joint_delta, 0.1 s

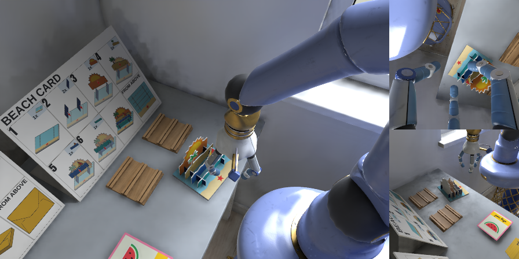R joints -64 -1 -60 144 -2 36 -1, 320 17 151, 1 0 -100, 99 11 1, 59, tips 0 -38 147, 33 19 147, -32 19 146. Torso joints 542. Camera 112 352 796, 43 -43 -79, -71 -70 0

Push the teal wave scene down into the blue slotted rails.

done
